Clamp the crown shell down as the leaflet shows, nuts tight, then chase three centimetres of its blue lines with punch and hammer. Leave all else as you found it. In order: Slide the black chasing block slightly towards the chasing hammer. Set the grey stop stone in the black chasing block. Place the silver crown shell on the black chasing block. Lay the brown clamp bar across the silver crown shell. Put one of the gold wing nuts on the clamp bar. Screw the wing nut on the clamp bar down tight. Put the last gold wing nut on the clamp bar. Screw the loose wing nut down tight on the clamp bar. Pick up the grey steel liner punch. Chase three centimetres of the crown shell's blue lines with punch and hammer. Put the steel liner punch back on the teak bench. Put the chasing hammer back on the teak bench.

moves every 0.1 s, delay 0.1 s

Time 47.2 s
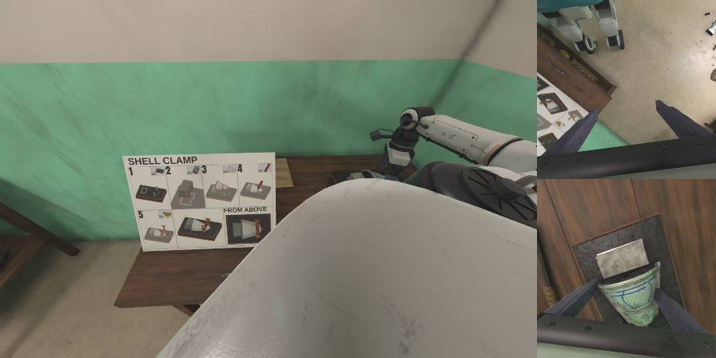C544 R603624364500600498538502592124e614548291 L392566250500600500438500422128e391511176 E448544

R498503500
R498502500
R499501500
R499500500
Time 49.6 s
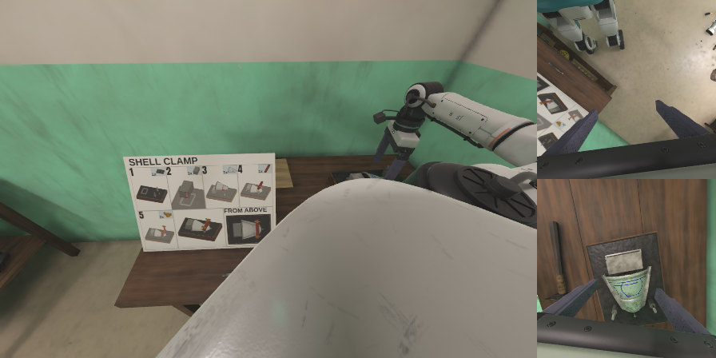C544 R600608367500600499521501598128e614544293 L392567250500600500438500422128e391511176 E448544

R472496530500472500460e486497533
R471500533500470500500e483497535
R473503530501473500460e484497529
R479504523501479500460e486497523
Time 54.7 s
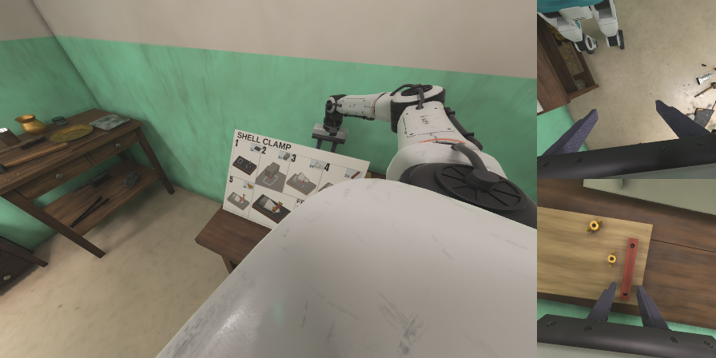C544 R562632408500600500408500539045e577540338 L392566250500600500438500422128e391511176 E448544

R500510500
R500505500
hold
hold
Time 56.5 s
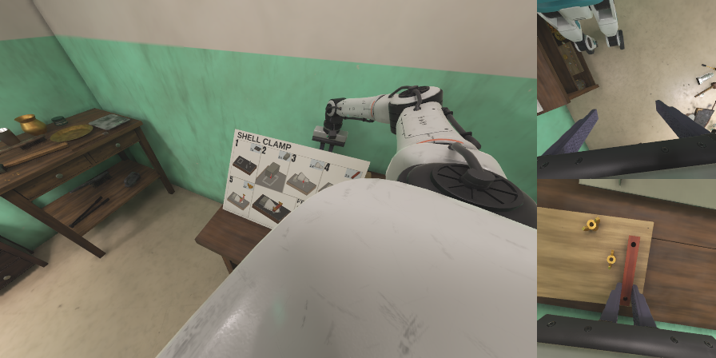C544 R563632407500600500410500543021e578540338 L392566250500600500438500422128e391511176 E448544

R518478484500526501500
R521484480499531501500
R523489479499533500500e525503478
R524491479499533500500e523506477
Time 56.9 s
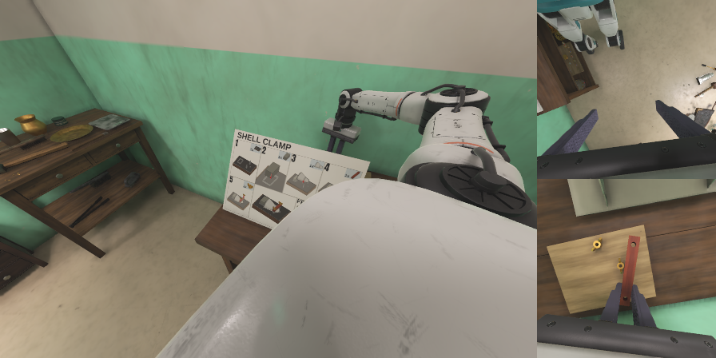C544 R571623400500600500432500573021e590538329 L392566250500600500438500422128e391511176 E448544

R524492479500533500500
R523492479500533500500
R524492479499534500500
R524492479499534500500
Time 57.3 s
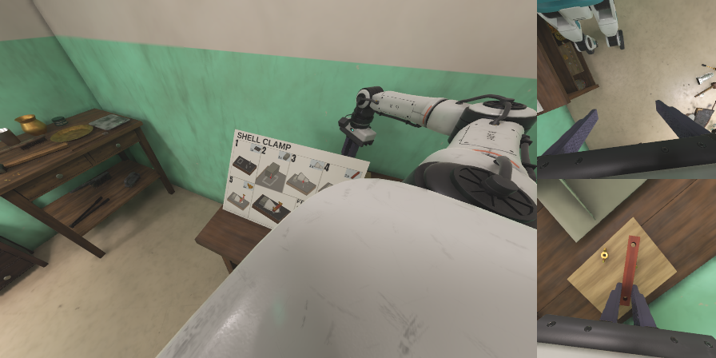C544 R581619391500600501476499597021e600540318 L392566250500600500438500422128e391511176 E448544

R523492479500533500500e516503477
R523492479500533500500e515505476
R524492480500533501500e513502478
R524492480499533501500e511501479
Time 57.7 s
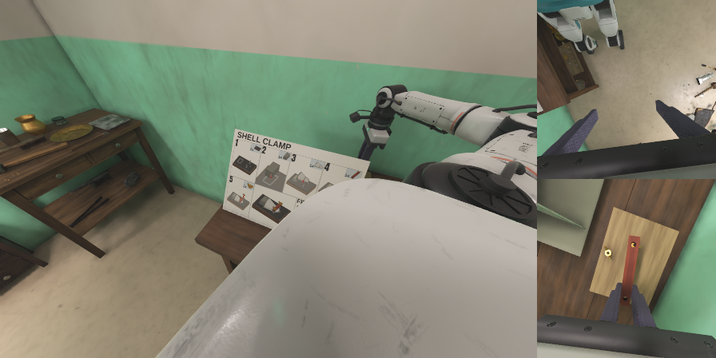C544 R592615381500600501528499596021e608541308 L392566250500600500438500422128e391511176 E448544

R523493479499534500500e510502479
R523492479500534500500
R524492479500533500500
R524492479500533500500
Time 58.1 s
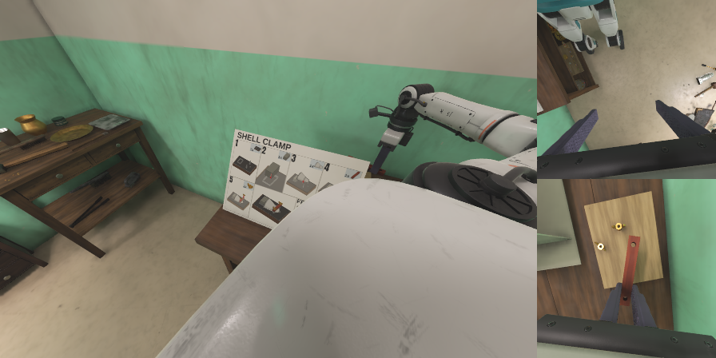C544 R602612372500600500572500570021e613542297 L392566250500600500438500422128e391511176 E448544

R522493480499532500500e506501481
R521493482499530500500e505501481
R518494485500526500500e504500484
R514495488500520500500e503499486
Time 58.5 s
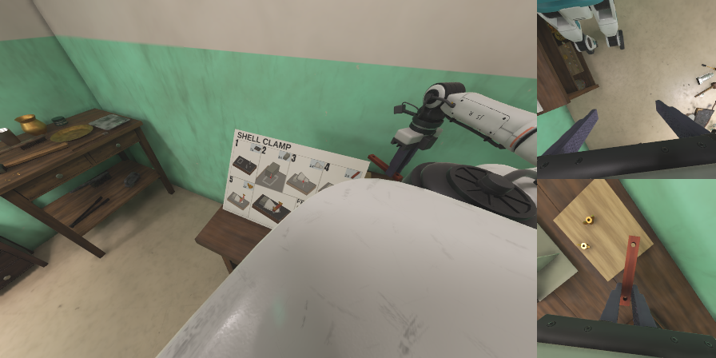C544 R612608363500600500596500527021e615541288 L392566250500600500438500422128e391511176 E448544

R508497493500510500500e501501495
Re500501499
hold
R500501500500500499500
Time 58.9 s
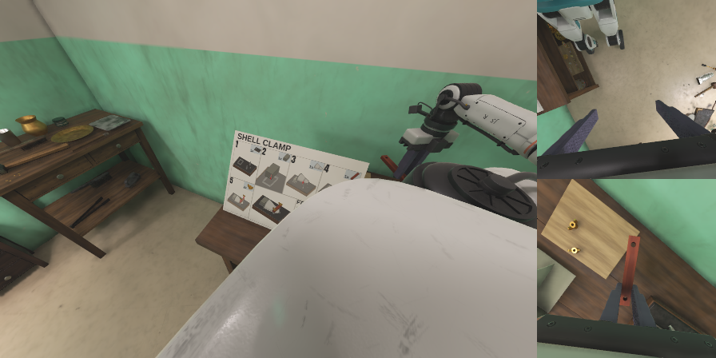C544 R616608360499600500600501509021e616543284 L392567250500600500438500422128e391511176 E448544

hold
hold
B500500499
B500500492
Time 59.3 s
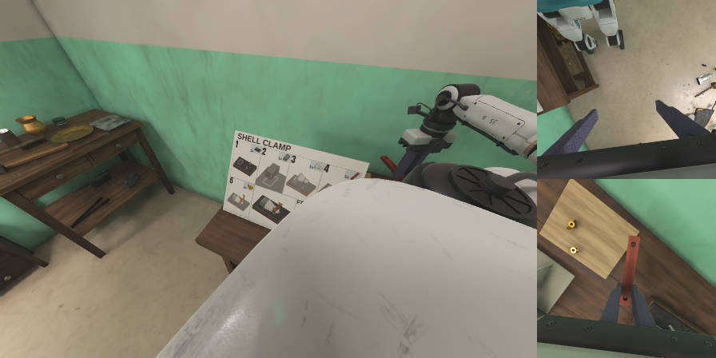C544 R616608360500600500600500509021e616542284 L392567250500600500438500422128e391511176 E448544

B500500479
R501500499 B500500463
R501500499500501501500 L501500501 B500500450
R501500499 B500500441
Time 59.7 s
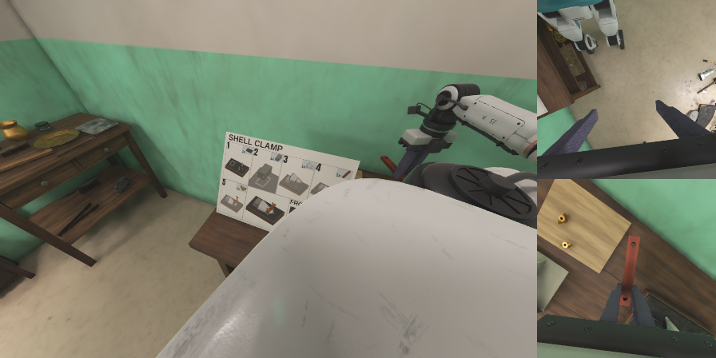C544 R616608360501600500600499509021e616542284 L392567250500600500438500422128e391511176 E448544

L500500501 B500500434
B500500430
R501500500 B500500431
B500500435
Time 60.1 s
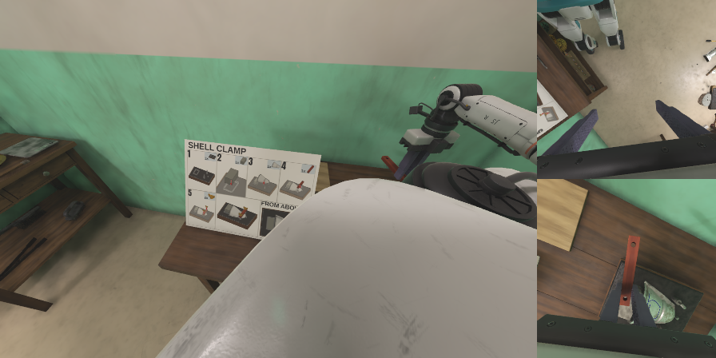C544 R616608359500600500600500508021e616542284 L392567250500600500438500422128e391511176 E448544

B500500441
R499499500 B500500451
B500500464
R499500501 L500500499 B500500479
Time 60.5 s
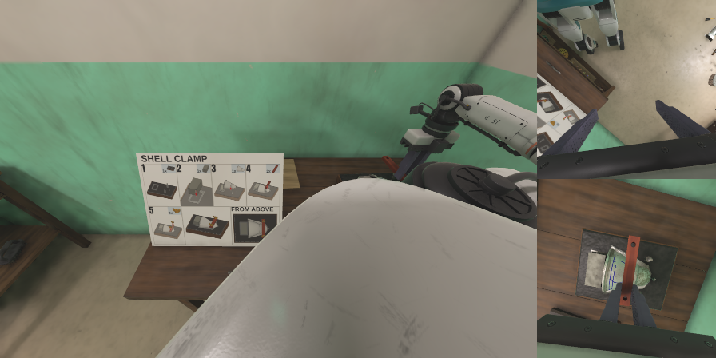C544 R616608359499600500600501508021e616542284 L392567250500600500438500422128e391511176 E448544

R498500501
R498500501499499499500 L499500499
hold
R500500500500500500500
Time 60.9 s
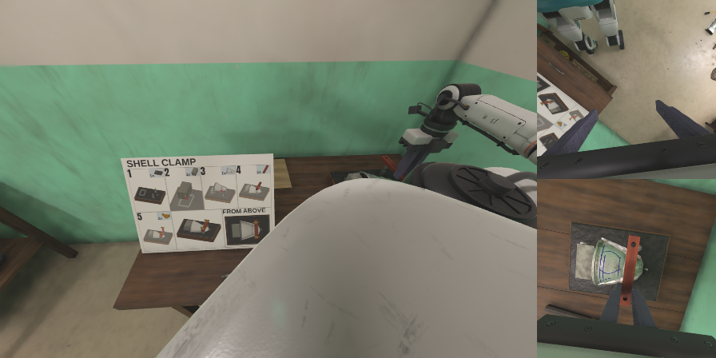C544 R616608360500600500600500509021e616542285 L392567250500600500438500422128e391511176 E448544

hold
hold
hold
R501503500e500506499 Le501504501
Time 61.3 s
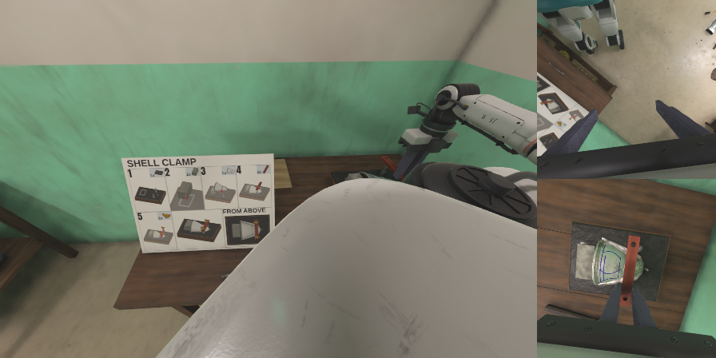C544 R616608360500600500600500509021e616542285 L392567250500600500438500422128e391511176 E448544

R502506500
R502509499
R501510500
R500507500
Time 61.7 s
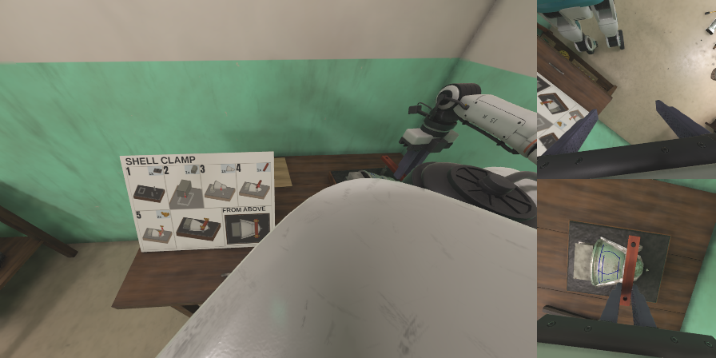C544 R616609360500600500600500509021e616542285 L392565250500600500438500422128e392510176 E448544

hold
hold
hold
R501500500
R502501500
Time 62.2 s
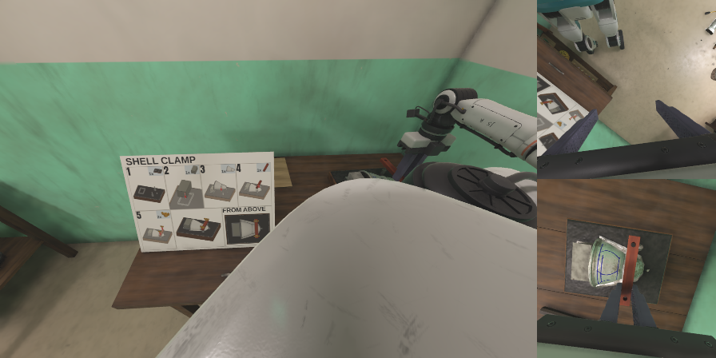C544 R616611360500600500600500509021e616543285 L392566250500600500438500422128e391510176 E448544

R503501500
R504500501
R505500501
R505500500
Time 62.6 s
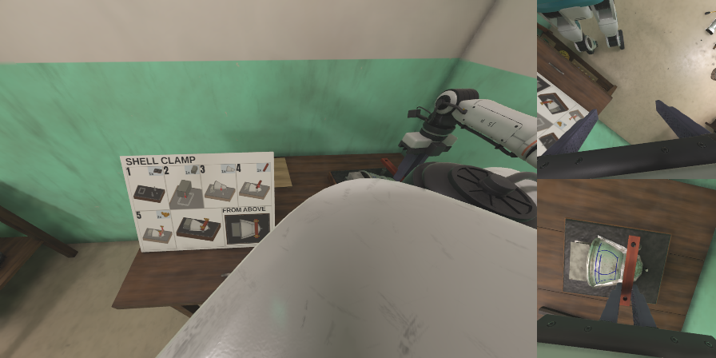C544 R618611360500600500600500509021e616543285 L392566250500600500438500422128e391510176 E448544

R505501500
R505501500500501500500
R504500501
R503500501
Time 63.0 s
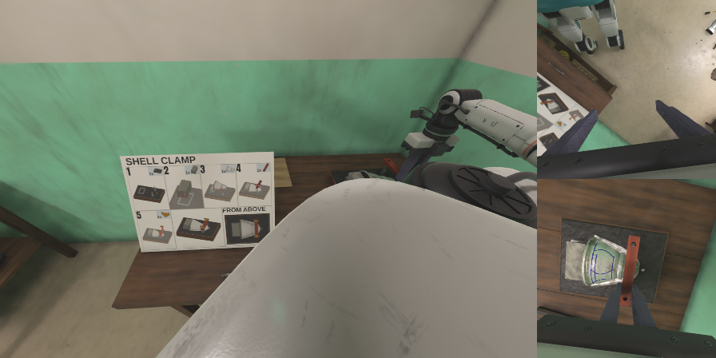C544 R620611360500600500600500508021e616543285 L392566250500600500438500422128e391510176 E448544

R502501500
R501502500
R501503500
R500504500
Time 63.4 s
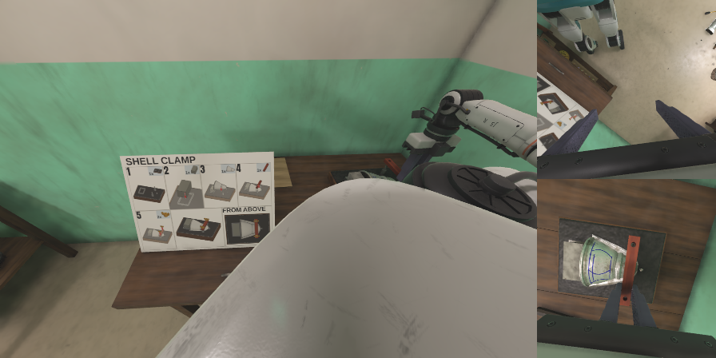C544 R621612360500600500600500508021e616543285 L392566250500600500438500422128e391510176 E448544

R500504500
R500505500
R500506500
R500505500
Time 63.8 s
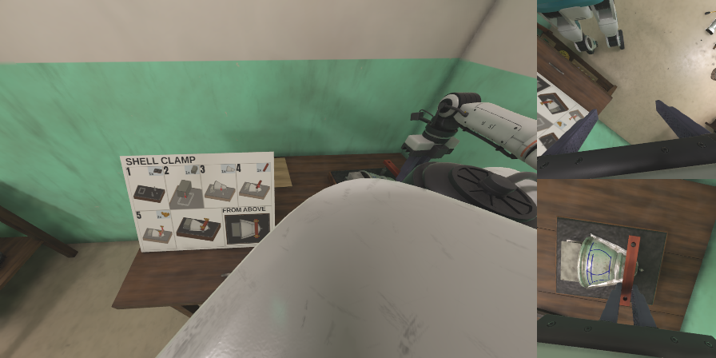C544 R621614360500600500600500508021e616543285 L392566250500600500438500422128e391510176 E448544

R500505500
R500505500
R500505500
R500506500
